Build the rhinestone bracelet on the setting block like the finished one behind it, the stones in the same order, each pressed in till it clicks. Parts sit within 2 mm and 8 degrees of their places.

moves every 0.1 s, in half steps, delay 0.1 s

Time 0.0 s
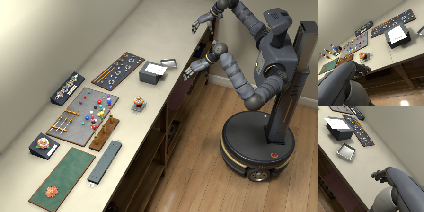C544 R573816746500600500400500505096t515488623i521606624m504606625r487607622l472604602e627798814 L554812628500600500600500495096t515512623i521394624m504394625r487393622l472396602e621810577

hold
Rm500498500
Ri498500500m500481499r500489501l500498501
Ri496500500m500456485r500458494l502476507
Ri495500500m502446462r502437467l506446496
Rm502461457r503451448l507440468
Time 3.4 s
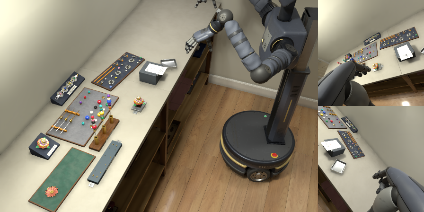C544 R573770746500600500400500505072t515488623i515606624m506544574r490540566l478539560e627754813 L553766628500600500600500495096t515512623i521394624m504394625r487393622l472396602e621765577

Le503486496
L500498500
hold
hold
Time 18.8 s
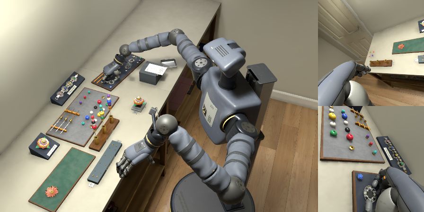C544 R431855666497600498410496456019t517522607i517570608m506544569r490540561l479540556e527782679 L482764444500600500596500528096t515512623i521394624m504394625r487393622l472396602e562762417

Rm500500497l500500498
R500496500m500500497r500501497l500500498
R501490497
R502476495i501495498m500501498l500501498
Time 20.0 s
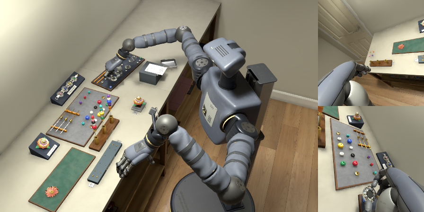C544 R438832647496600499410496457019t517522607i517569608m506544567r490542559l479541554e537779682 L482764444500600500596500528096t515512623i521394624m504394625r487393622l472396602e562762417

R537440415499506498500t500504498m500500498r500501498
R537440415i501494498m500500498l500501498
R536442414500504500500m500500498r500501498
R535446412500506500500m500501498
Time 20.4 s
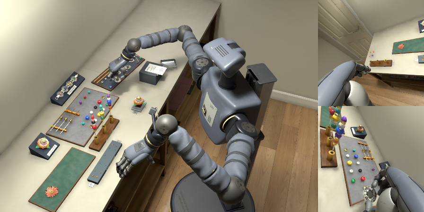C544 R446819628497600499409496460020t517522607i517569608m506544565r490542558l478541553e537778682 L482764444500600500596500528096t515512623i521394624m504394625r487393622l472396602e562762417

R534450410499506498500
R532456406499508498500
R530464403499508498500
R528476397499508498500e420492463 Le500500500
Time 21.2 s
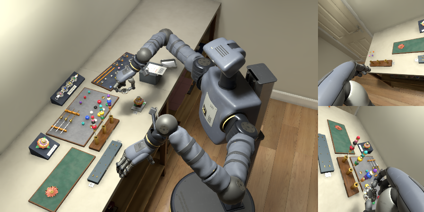C544 R459805586496600500404496471020t517522607i517569608m506545563r490543557l478542552e508777669 L482764444500600500596500528096t515512623i521394624m504394625r487393622l472396602e562762417

R493540399498512501500e415504412
R485550405498512501500t500503499i501495498r500500499l500500499e427508409
R479556410500512500500t500501499i501496498m500499501r499500500l500499500
R472564416500514500500m500499502r500499502l501499502
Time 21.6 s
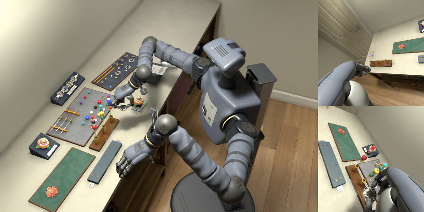C544 R458813564497600499402497480020t517522607i517569608m506545563r490543557l478542551e489778649 L482764443500600500596500528096t515512623i521394624m504394625r487393622l472396602e563762417

R469570422500514500500t500502499m500499503
R464574431498512501500
R462576436499512503500t500503498i501495498
R465576446501510502500m500500499r500500499l500500499e483534437
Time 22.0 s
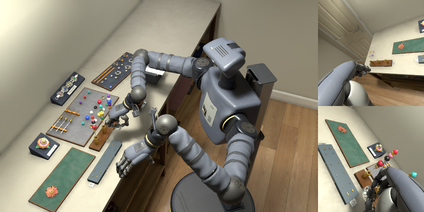C544 R451828546497600500401497490020t517522607i517569608m506544566r490542559l479541553e479785630 L482764443500600500596500528096t515512623i521394624m504394625r487393622l472396602e562762417

R470572457500508500500t500504498i501494498m500501498r500501498e490528452
R481556474m500501498l500501498
R490538489498502501500m500501498
R495520498t499503499i500494498
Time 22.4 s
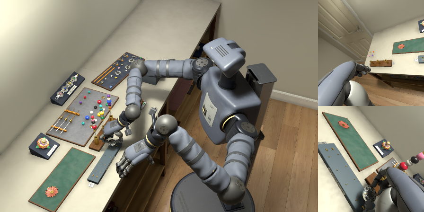C544 R445843536497600501400497496020t517522607i517570608m506545564r490543557l478541552e477792619 L482764443500600500596500528096t515512623i521394624m504394625r487393622l472396602e563761417

Rt499501499i500496498m500499500l500500501
Rm500499502r500499502l500499502
Rm500499503
R500502500m500500503r500499502l501499502
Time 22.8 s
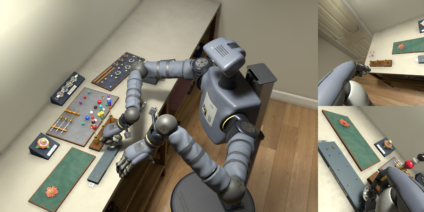C544 R444846536497600500400497497020t517522607i517569608m506544564r490542557l478541552e477793618 L482764444500600500596500528096t515512623i521394624m504394625r487393622l472396602e563761417

R503512501
R504522500
R502526499
R500526500
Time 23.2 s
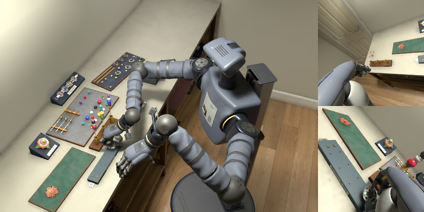C544 R445848536497600500400497496020t517522607i517569608m506544567r490541559l479540554e477795618 L482764444500600500596500528096t515512623i521394624m504394625r487393622l472396602e563762417

R501522502
R500514500
R500506500
hold
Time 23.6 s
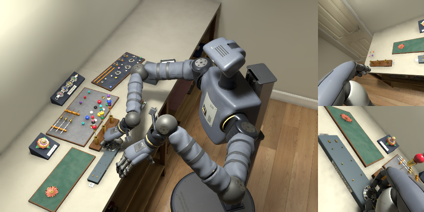C544 R445853536497600500400497496020t517522607i517569608m506544567r490541559l479540554e478797618 L482764443500600500596500528096t515512623i521394624m504394625r487393622l472396602e563761417

hold
Rt500501500i500498500
Rt500500501i500499500
Rt500498500i500502500
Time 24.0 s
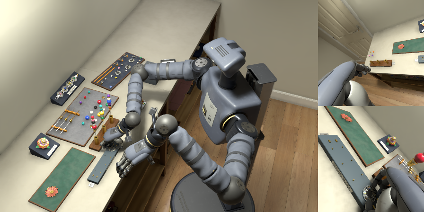C544 R445853536497600500400497496020t517522607i517569608m506544567r490541559l479540554e478797618 L482764443500600500596500528096t515512623i521394624m504394625r487393622l472396602e563761417

Rt500496500i500503499
Ri500505500m500500501r500500501
Rt500499500m500499504r500499503l500499502
Rm500499505r500499505l500499504
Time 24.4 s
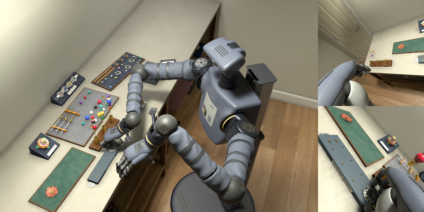C544 R445853536497600500400497496025t517518607i517573607m506544568r490541560l479540554e478797618 L482764443500600500596500528096t515512623i521394624m504394625r487393622l472396602e563762417

Rm500500505l500499504
R500496500l500500502
R500490500r500500502l500500502
R501480502m500500501
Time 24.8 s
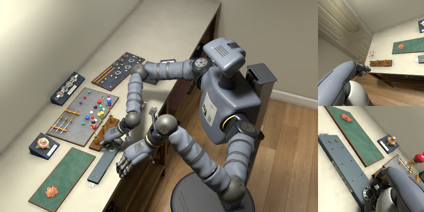C544 R445853536497600500400497496025t517519607i517574608m506544573r490540565l478539558e478797618 L482764443500600500596500528096t515512623i521394624m504394625r487393622l472396602e563761417

R504468505
R512452512e497470512
R523434524
R532422538501502502500
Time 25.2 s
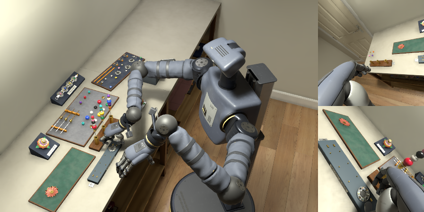C544 R447844538497600500400497496025t517519607i517574608m506544574r490540566l478539560e477794619 L482764443500600500596500528096t515512623i521394624m504394625r487393622l472396602e563761417

R539416548
R541418556502502499500
R538420564501504497500e517456558
R534424570499504498500
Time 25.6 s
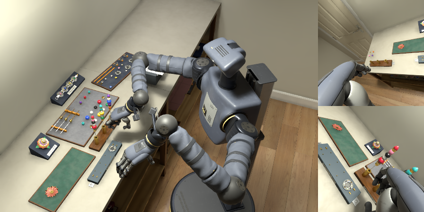C544 R455826549496600500400496498025t517519607i517574608m506544574r490540566l478539560e479786629 L482764444500600500596500528096t515512623i521394624m504394625r487393622l472396602e563762417

R531428576500506500500
R524434582502506499500
R514438589502506499500
R504448594501508497500
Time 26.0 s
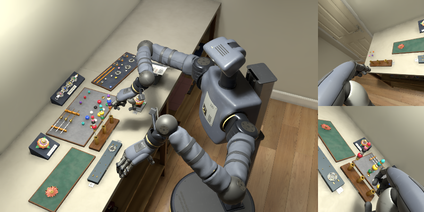C544 R461811566496600500400496502025t517519607i517574608m506544574r490540566l478539560e485778643 L482764443500600500596500528096t515512623i521394624m504394625r487393622l472396602e563761417

R495458600501508497500
R488466604500510500500
R482476604500510500500
R479488604500512500500
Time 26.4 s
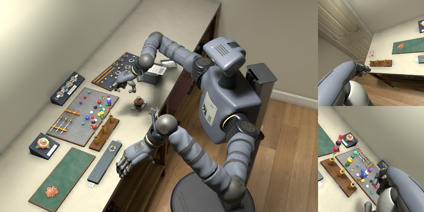C544 R459802588496600500400496509025t517519607i517574608m506544574r490540566l478539560e499776661 L482764444500600500596500528096t515512623i521394624m504394625r487393622l472396602e563761417

R476498605502514499500
R476508605502514499500
R478516604500514500500
R479522604501516502500
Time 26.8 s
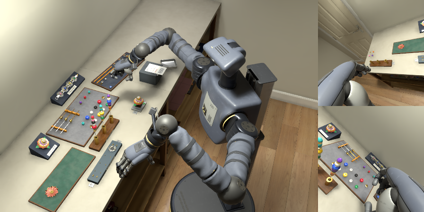C544 R454802611497600501402497519025t517519607i517574608m506544574r490540566l478539560e515777673 L482764443500600500596500528096t515512623i521394624m504394625r487393622l472396602e563761417

R481528603501518502500
R482536600500520500500e558508523
R481542598500522500500e551506517
R480544596500522500500e542504513
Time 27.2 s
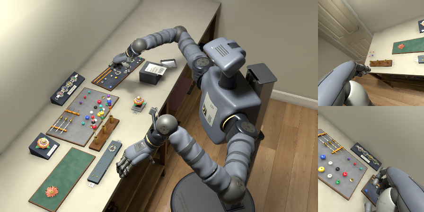C544 R450809633497600501405497532025t517519607i517574608m506544574r490540566l478539560e530778680 L482764444500600500596500528096t515512623i521394624m504394625r487393622l472396602e563761417

R482548596501522502500e537500511
R484550595501522502500e529500508
R485552592501524502500e521498506
R484554590500524500500e512500503
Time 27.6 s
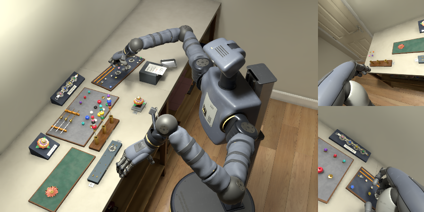C544 R446820655497600501412497548025t517519607i517574608m506544574r490540566l478539560e539779682 L482764444500600500596500528096t515512623i521394624m504394625r487393622l472396602e562762417

R483556588500524500500
R481558589501524502500
R483562588503522501500
R486564580502520499500
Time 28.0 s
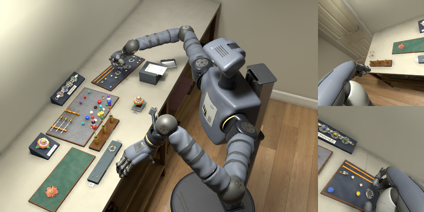C544 R442833674497600502422497563025t517519607i517574608m506544574r490540566l478539560e540779683 L482764444500600500596500528096t515512623i521394624m504394625r487393622l472396602e562762417

R486564567500518500500
R488556548501514502500
R494542529
R499526512
